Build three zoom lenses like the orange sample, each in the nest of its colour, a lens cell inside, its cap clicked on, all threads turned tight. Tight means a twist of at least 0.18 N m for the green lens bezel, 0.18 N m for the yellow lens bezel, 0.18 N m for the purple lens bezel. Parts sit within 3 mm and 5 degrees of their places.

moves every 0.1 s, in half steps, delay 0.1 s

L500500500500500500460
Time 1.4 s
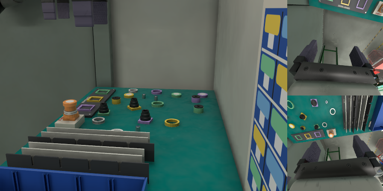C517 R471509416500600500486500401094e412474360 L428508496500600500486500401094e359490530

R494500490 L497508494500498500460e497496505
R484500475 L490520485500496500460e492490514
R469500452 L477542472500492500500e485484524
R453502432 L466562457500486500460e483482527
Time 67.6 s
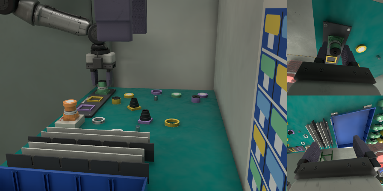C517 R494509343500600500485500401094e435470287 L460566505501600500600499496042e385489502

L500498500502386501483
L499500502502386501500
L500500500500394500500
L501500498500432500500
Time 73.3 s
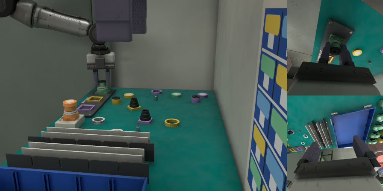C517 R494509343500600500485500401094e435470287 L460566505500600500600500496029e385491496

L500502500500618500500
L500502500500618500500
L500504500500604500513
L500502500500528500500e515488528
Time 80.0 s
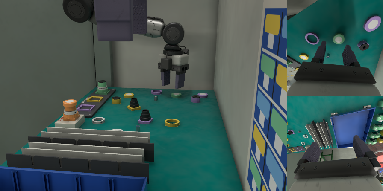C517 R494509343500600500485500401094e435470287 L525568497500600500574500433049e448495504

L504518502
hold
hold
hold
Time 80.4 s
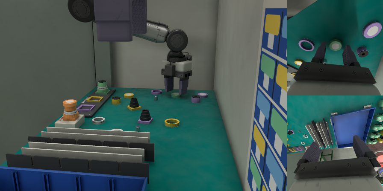C517 R494509343500600500485500401094e435470287 L527572497500600500574500433049e451495502

L502508501
L502518501
L502518501
L500514500500498500476
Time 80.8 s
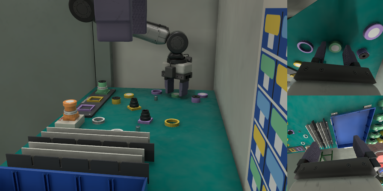C517 R494509343500600500485500401094e435470287 L527575497500600500574500433049e452495502

L500508500
L500506500500500500500
L500502500
hold
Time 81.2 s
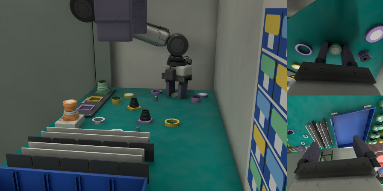C517 R494509343500600500485500401094e435470287 L527576498500600500575500434036e453495501

hold
hold
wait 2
L491486500
L478472502
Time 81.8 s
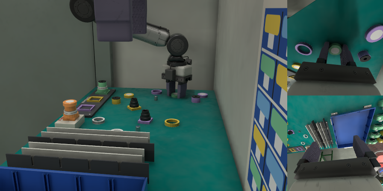C517 R494509343500600500485500401094e435470287 L527576497500600500575500433035e453495501

L449468507
L423472509
L401478509e400496545
L395480511
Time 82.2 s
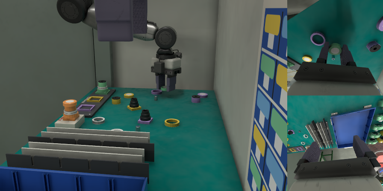C517 R494509343500600500485500401094e435470287 L515569499500600500575500433035e441496506

L392480513
L392480511
L391480511
L392480511
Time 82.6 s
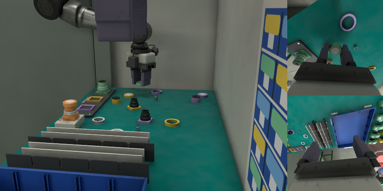C517 R494509343500600500485500401094e435470287 L493565501500600500575500433035e419493514

L392480511
L394482512
L404486511
L418492509
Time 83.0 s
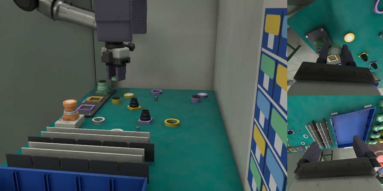C517 R494509343500600500485500401094e435470287 L471561503500600500575500434035e399486519

L443502506
L465510502
L486510502
hold
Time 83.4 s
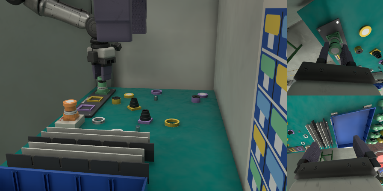C517 R494509343500600500485500401094e435470287 L460561504500600500575500434035e388481520

hold
hold
L501502498
L501506498
L500510500
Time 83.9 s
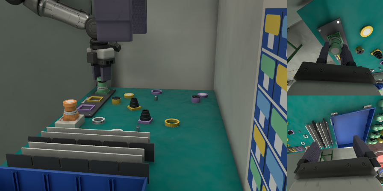C517 R494509343500600500485500401094e435470287 L460562504500600500575500433035e388481520

L500510500
L500510500
L500510500
L500512500
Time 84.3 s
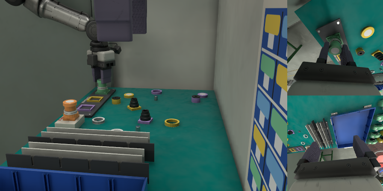C517 R494509343500600500485500401094e435470287 L460564504500600500575500433035e388481519

L500514500
L500512500
L498506499
L498504499500500500511
L498502499
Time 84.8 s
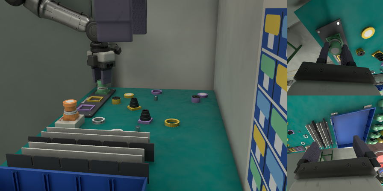C517 R494509343500600500485500401094e435470287 L460565505500600500575500433035e389482519

hold
L500502500
hold
hold
hold
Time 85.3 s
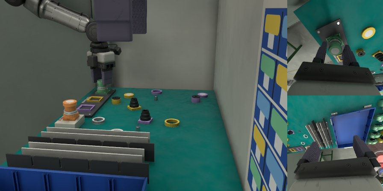C517 R494509343500600500485500401094e435470287 L460565504500600500575500433046e389482519

L500482500
L501460498500500500497
L505432496e491478525
L512416486500502500500
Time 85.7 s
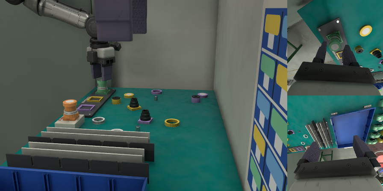C517 R494509343500600500485500401094e435470287 L460561504500600500575500433046e388480520

L527416465
L543434444500502500500
L558470424500502500500
L564504416499504502500
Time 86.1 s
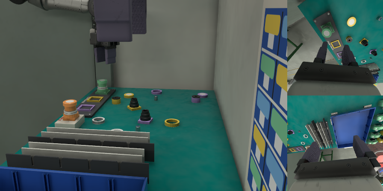C517 R494509343500600500485500401094e435470287 L467544496501600500574500432043e390480523

L564530416
L564542421500502500500
L561552422
L558556424498502499500
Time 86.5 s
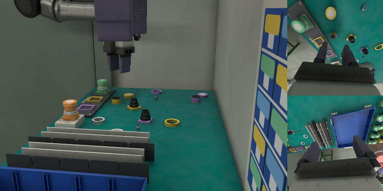C517 R494509343500600500485500401094e435470287 L480551479500600500572501431043e404492512

L549558436498504499500
L538556450
L523546469
L511534483
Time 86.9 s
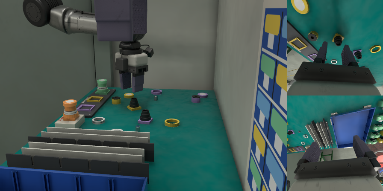C517 R494509343500600500485500401094e435470287 L490563466500600500571500430043e416499500

L504518497
hold
L500500500
hold
L500502500
L500510500
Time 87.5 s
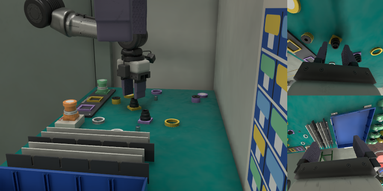C517 R494509343500600500485500401094e435470287 L491566465500600500571500430043e418500497

L501520498
L499528497
L498530499
L500524500
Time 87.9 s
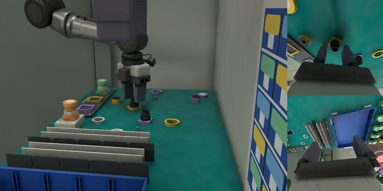C517 R494509343500600500485500401094e435470287 L491570465500600500571500430043e418501496

L500516500500500500477
L500510500
hold
hold
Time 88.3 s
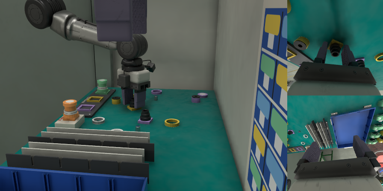C517 R494509343500600500485500401094e435470287 L490574465500600500571500430038e419501495

L502500501
hold
hold
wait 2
L496488503500494500500
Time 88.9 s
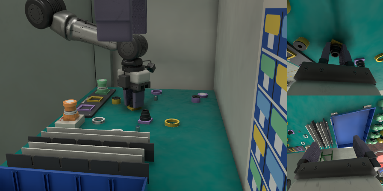C517 R494509343500600500485500401094e435470287 L491574465500600500571500430028e419501495

L488474505500488500500e484496510
L473470513500478500500
L459472522502468501500
L449480525500462500500
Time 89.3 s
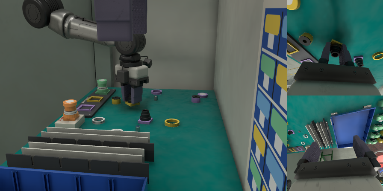C517 R494509343500600500485500401094e435470287 L489570466500600500575500434028e415500496

L449486525500460500500
L448490527500460500500
L450492526500460500500
L450494526500462500500
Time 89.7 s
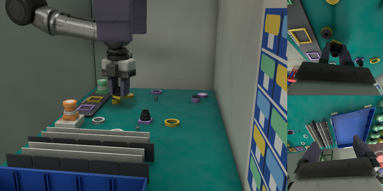C517 R494509343500600500485500401094e435470287 L479566471500600500590500457028e402498495

L450496526502460501500
L449498525502460501500
L447500524500462500500e446480483
L449506525500466500500e451480486
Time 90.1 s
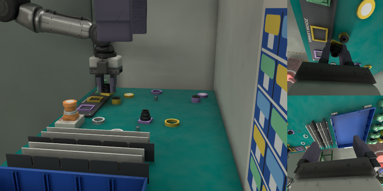C517 R494509343500600500485500401094e435470287 L467565477500600500599500488028e390495491

L455512526500468500500e459484483
L469516516500476500500e475492483
L483518507500484500500
L494512503
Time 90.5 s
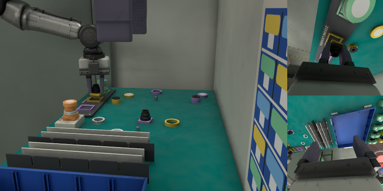C517 R494509343500600500485500401094e435470287 L458567482500600500599500511028e382492487

L499504502
hold
hold
hold
L500504500
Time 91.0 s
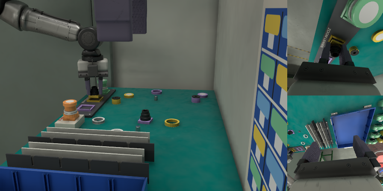C517 R494509343500600500485500401094e435470287 L457568482500600500599500514028e381492486

L500508500500498500500
L501508498
L501506498
L500506500
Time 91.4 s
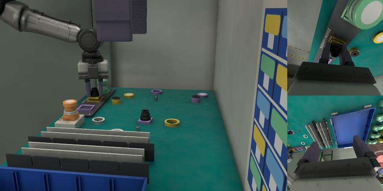C517 R494509343500600500485500401094e435470287 L457570482500600500599500515028e382492486

L499506502
L502504501500498500500
L502502501500496500500
L499500502
